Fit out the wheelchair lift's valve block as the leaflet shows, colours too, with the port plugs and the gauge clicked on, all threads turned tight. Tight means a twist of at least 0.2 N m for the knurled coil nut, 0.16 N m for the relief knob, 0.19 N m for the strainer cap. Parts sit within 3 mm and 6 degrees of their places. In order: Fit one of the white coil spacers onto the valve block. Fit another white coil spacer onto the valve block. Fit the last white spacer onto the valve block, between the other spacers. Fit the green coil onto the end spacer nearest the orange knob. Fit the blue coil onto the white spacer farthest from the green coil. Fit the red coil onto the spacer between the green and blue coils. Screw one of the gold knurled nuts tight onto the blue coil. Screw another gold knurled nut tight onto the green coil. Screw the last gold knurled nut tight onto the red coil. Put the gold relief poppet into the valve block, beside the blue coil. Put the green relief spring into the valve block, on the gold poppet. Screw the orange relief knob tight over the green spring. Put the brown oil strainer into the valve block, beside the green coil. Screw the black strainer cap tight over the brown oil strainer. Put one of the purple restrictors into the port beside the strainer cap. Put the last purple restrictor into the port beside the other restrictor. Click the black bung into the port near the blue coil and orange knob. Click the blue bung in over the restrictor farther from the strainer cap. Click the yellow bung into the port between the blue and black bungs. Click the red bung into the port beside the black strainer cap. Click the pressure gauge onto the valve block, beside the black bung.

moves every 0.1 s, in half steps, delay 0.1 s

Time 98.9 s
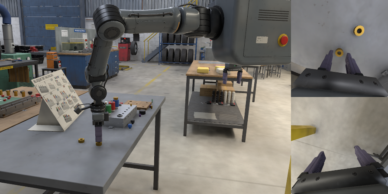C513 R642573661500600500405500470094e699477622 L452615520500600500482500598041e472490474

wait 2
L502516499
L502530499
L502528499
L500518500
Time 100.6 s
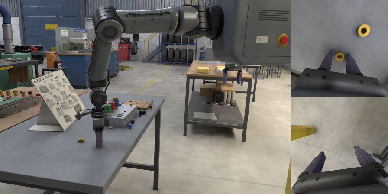C513 R642573661500600500405500470094e699477622 L452621520500600500482500598041e470490480

hold
hold
hold
L499496503500496500500
L498486521500480500500
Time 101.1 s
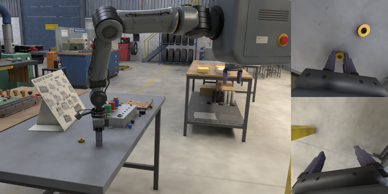C513 R642573661500600500405500470094e699477622 L452621520500600500482500598026e470490480

L499472542500460500500
L500458568500436500500
L499448584500418500500
L498444591500410500500
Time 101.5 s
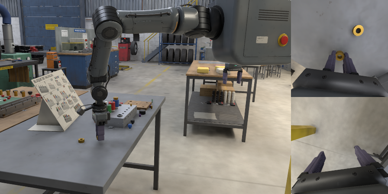C513 R642573661500600500405500470094e699477622 L452615529500600500454500589026e469490481

L499444593500408500500
L498444591499408498500
L498442591499408498500
L498442591500408500500
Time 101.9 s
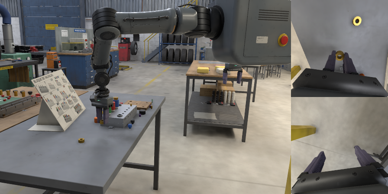C513 R642573661500600500405500470094e699477622 L452603549500600501408500539026e467491490

L498444591498408501500
L498446591499408498500e491492572
L499446593500408500500e496490577
L497450589500412500500
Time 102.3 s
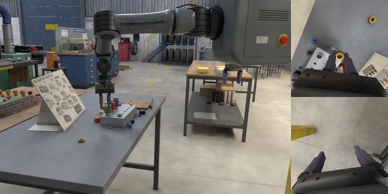C513 R642573661500600500405500470094e699477622 L452590569500600500404501470026e466490504

L499464584500418500500
L500488564500440500500
L500510539500464500500
L500524515500482500500
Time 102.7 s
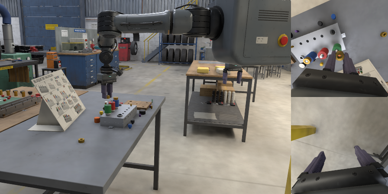C513 R642573661500600500405500470094e699477622 L452583587500600500437500423026e466490519

L499526503
L499518498
hold
L500502500
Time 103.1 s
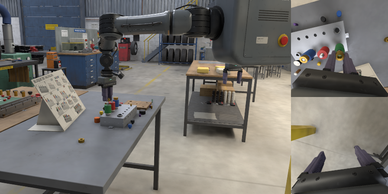C513 R642573661500600500405500470094e699477622 L452587589500600500443500418026e467492522

hold
hold
hold
L500504500
L500508500
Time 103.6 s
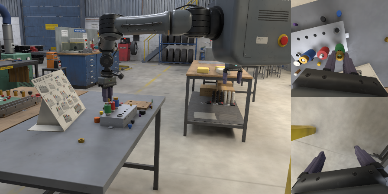C513 R642573661500600500405500470094e699477622 L452588589500600500443500418026e467492522

L500510500
L500512500
L501512502
L500512500
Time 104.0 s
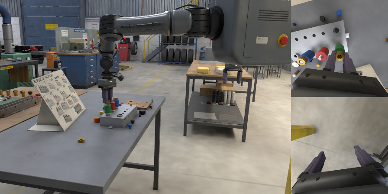C513 R642573661500600500405500470094e699477622 L452590589500600500443500418026e467493523

L500508500
hold
hold
L500500500500522500500
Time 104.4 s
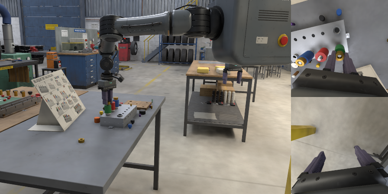C513 R642573661500600500405500470094e699477622 L452591589500600500443500418026e467494523

L500500500500548500500
L500500500500576500500
L502500499500598500500e499486507
L502500499500608500500
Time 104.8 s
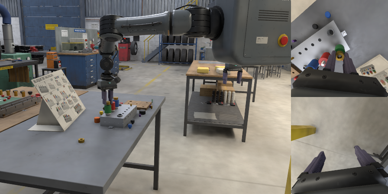C513 R642573661500600500405500470094e699477622 L452591589500600500413500450026e467493523

L502500499500608500500
L502500499500608500500
L502500499500610500500
L500500500500610500500e501484506
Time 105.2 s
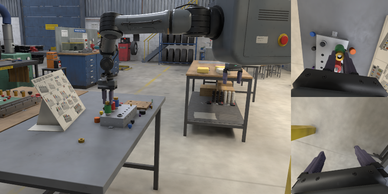C513 R642573661500600500405500470094e699477622 L452592589500600500405500530026e467491524

L499500498500608500500
L499500498500608500500
L499500498500610500500
L499500498500610500500
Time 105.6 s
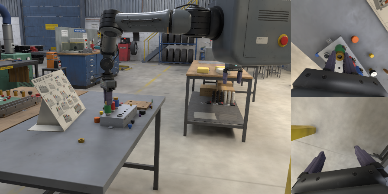C513 R642573661500600500405500470094e699477622 L452592589500600500458500591026e467488525

L499500498500610500500e498488505
L497500499500610500500
L497500499500608500500
L497500499500608500500
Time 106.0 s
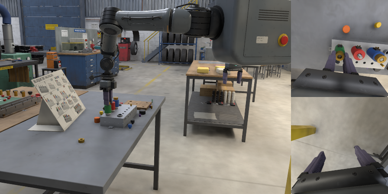C513 R642573661500600500405500470094e699477622 L452592588500600500540500592026e468486526

L497500499502610499500e498506495
L498500501502610499500
L498500501500610500500
L498500501500610500500e498502501
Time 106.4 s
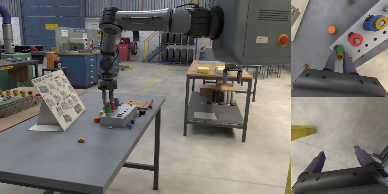C513 R642573661500600500405500470094e699477622 L452592588500600500595500532026e468486526

L498500501502608499500
L498500501502608499500e498504496
L499500503500610500500
L499500503500610500500
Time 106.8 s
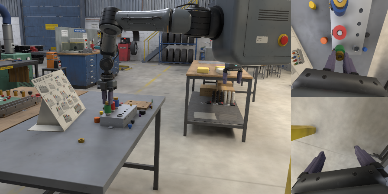C513 R642573661500600500405500470094e699477622 L452592588500600500588500452026e468486525

L499500503502602499500
L499500503502564499500
L501500502500522500500
hold
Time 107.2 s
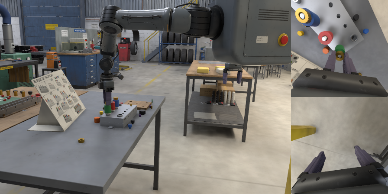C513 R642573661500600500405500470094e699477622 L452592588500600500546500411026e468485526

hold
L500500500500498500510
L500500500500494500500
L501500502500486500500
L501500502500472500500
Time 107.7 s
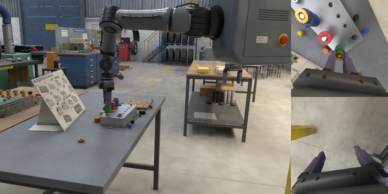C513 R642573661500600500405500470094e699477622 L452592588500600500547500412026e468485526

L501500502500436500500
L502502499500400500500
L501500497500386500500
L499500498500384500500e499508494
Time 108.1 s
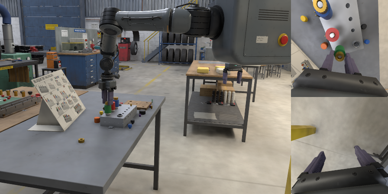C513 R642573661500600500405500470094e699477622 L452592589500600500582500443036e468487526

L498500501500384500500
L501500502500384500500
L500500500500382500500
L500500500500382500500
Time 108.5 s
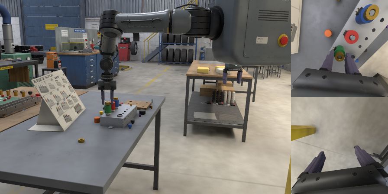C513 R642573661500600500405500470094e699477622 L452592589500600500596500527036e467489524

L500500500500384500500e499508498
L500500500500382500500
L500500500500382500500
L500502500499384498500
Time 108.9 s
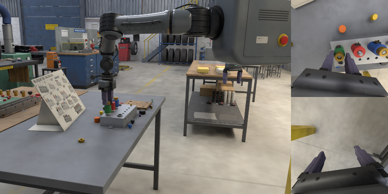C513 R642573661500600500405500470094e699477622 L452592589500600501539500592036e467492523

L500500500499384498500e500506500
L500500500500384500500
L500500500500384500500
L502500499500382500500
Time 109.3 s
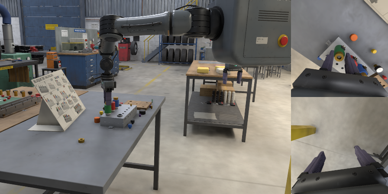C513 R642573661500600500405500470094e699478622 L452592589500600501453500588036e467494523

L501500502498382501500
L500500500499384498500e501504502
L500500500500384500500
L500500500500382500500
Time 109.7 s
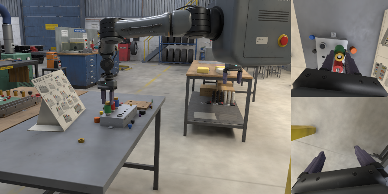C513 R642573661500600500405500470094e699477622 L452592589500600500402500519036e467496522

L500502500500382500500
L500500500500390500500
L500498500500432500500
L500500500
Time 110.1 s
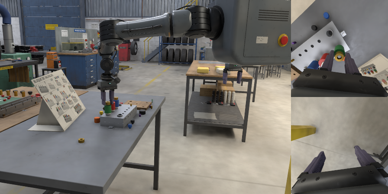C513 R642573661500600500405500470094e699477622 L452592589500600500422500437036e468498522

hold
hold
L500500500500502500480
L500500500500506500500
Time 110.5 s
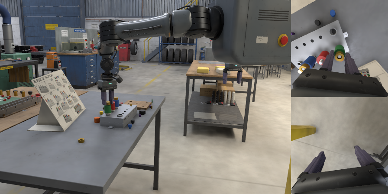C513 R642573661500600500405500470094e699477622 L452592589500600500429500430036e468498522

L500500500500514500500
L500500500500528500500
L500500500500564500500e499488503
L500500500500598500500
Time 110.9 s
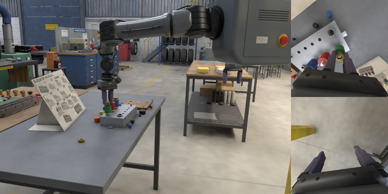C513 R642573661500600500405500470094e699477622 L452592589500600500417500444025e468498522

L500500500500612500500
L500500500500616500500
L500500500500616500500
L500500500500614500500e500488500
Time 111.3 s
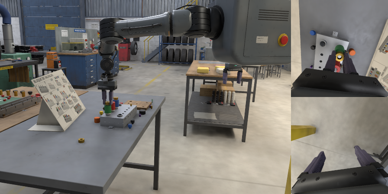C513 R642573661500600500405500470094e699477622 L452592589500600500403500525025e467496522

L500500500500616500500
L500500500500616500500
L498500501500616500500
L498500501500616500500e501484506
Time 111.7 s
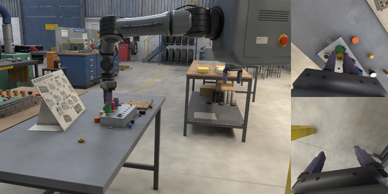C513 R642573661500600500405500470094e699477622 L452592589500600500457500591025e467494523

L498500501500616500500
L498500501500616500500
L498500501500614500500
L498500501500616500500
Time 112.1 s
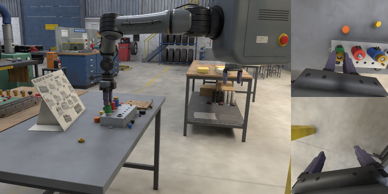C513 R642573661500600500405500470094e699477622 L452592588500600500543500590025e467491524

L498500501500616500500
L498500501500616500500
L499500503500616500500e502486508
L499500503500616500500
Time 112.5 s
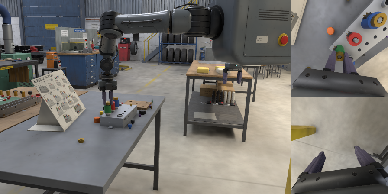C513 R642573661500600500405500470094e699477622 L452592588500600500597500524025e467490524

L499500503500616500500
L499500503500614500500
Re502500499 L501500502502616499500e501484506
L501500502502608499500
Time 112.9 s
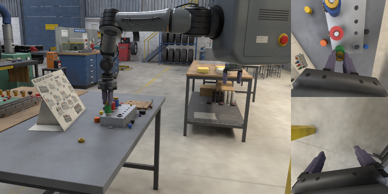C513 R642573661500600500405500470094e699477622 L452592588500600500581500441025e468487526

L501500502500566500500
L501500502500524500500
hold
hold
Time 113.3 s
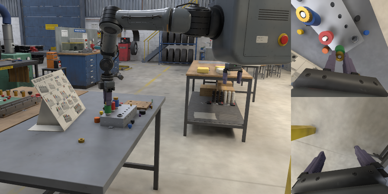C513 R642573661500600500405500470094e699477622 L452592588500600500550500413025e468485527

L501500502500496500510
L501498502500494500500
L501498502500486500500
L501498502500472500500
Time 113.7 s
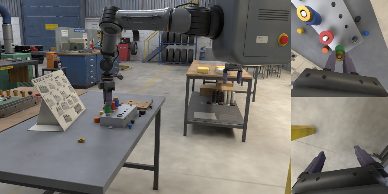C513 R642573661500600500405500470094e699477622 L452592589500600500553500415032e468485527

L499502498500436500500
L499502498500402500500
L499500498500386500500
L500500500500384500500
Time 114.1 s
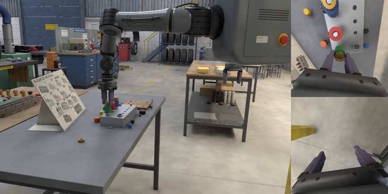C513 R642573661500600500405500470094e699477622 L452592589500600500590500456035e468487526

L500500500500384500500e497508499
L500500500500386500500
L500498500500384500500
L499500498500384500500
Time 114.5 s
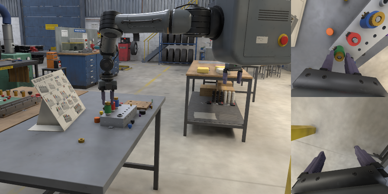C513 R642573661500600500405500470094e699477622 L452592589500600500591500542035e467489525

L500502500500384500500
L500500500500384500500e499508498
L500500500500384500500
L500500500500386500500
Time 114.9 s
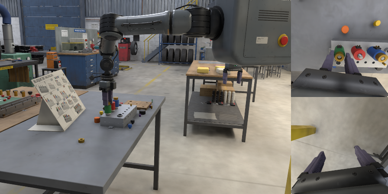C513 R642573661500600500405500470094e699477622 L452592589500600500525500597035e467492524

L500500500500386500500
L500500500500384500500e500506500
L500500500499384498500
L501500502500386500500
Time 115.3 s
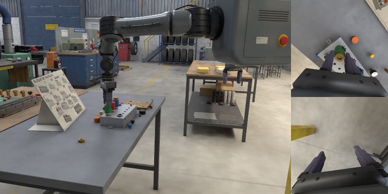C513 R642573661500600500405500470094e699477622 L452592588500600500442500581035e467494523

L500500500500384500500
L500500500500384500500
L500500500500384500500e501504497
L500500500500384500500
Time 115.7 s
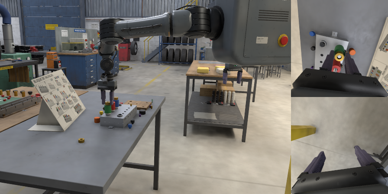C513 R642573661500600500405500470094e699477622 L452592589500600500400500507035e467496522

L500500500500384500500
L502502499499392498500
L500500500500434500500
L500500500500478500500
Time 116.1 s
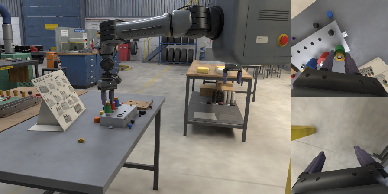C513 R642573661500600500405500470094e699477622 L452592589500600500426500432035e468498522

L500500500
hold
L500500500500500500481
L500500500500502500500
L500500500500506500500
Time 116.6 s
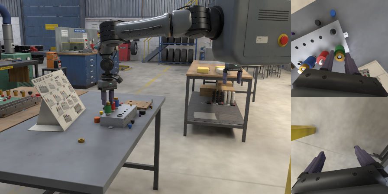C513 R642573661500600500405500470094e699477622 L452592589500600500429500430035e468498522

L500500500500514500500
L500500500500528500500
L500500500500564500500e499488503
L500500500500598500500
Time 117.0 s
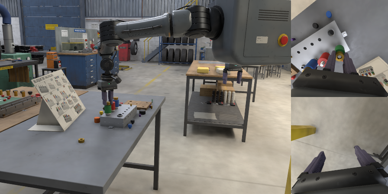C513 R642573661500600500405500470094e699477622 L452592589500600500417500444026e468498522

L500500500500612500500
L500500500500616500500
L500500500500616500500
L500500500500616500500
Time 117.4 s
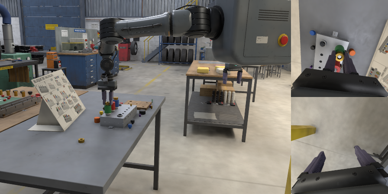C513 R642573661500600500405500470094e699477622 L452592589500600500403500525026e468496523

L500500500500616500500e500486500
L498500501500614500500
L498500501500614500500
L498500501500616500500
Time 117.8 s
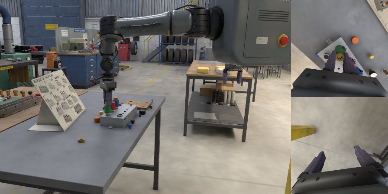C513 R642573661500600500405500470094e699478622 L452592589500600500457500590026e467494523

L498500501500616500500e501484506
L498500501500616500500
L498500501500616500500
L498500501500614500500
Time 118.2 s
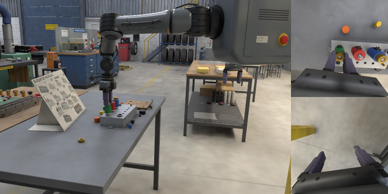C513 R642573661500600500405500470094e699477622 L452592588500600500543500590026e467491524

L498500501500616500500
L498500501500616500500
L499500503500616500500
L499500503500616500500e502484508
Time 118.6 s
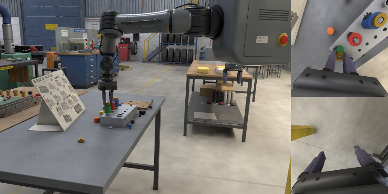C513 R642573661500600500405500470094e699477622 L452593588500600500597500525026e467490525

L499500503502616499500
L499500503502616499500
L499500503500616500500
L501500502500608500500
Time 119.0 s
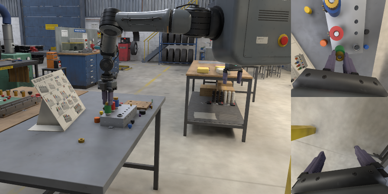C513 R642573661500600500405500470094e699477622 L452593588500600500580500441026e468487526

L501500502500566500500
hold
L501500502500504500500
hold
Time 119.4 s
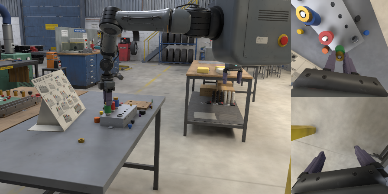C513 R642573661500600500405500470094e699477622 L452593588500600500551500414026e468486526

hold
L501500502500498500510
L501500502500494500509
L501500502500486500500
L501500502500470500500
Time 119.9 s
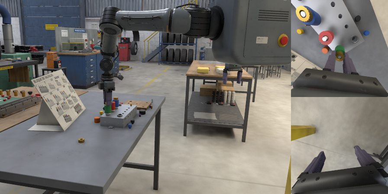C513 R642573661500600500405500470094e699477622 L452593588500600500552500415026e468486526

L500500500500436500500e497502499
L499500498500402500500
L499500498500386500500
L499500498500384500500
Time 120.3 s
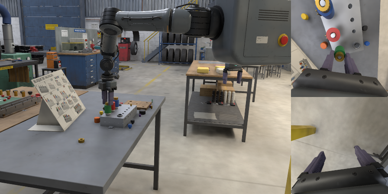C513 R642573661500600500405500470094e699477622 L452592589500600500585500447035e468487526

L499500498500384500500
L500500500500384500500
L501500502500386500500e501506497
L501500502500386500500
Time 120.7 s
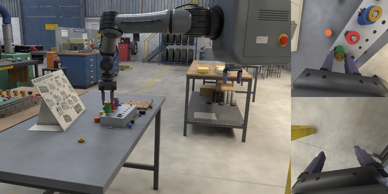C513 R642573661500600500405500470094e699477622 L452592588500600500595500532035e467490524

L500500500500384500500
L499502498500384500500
L500500500500384500500
L500500500500384500500e499504503
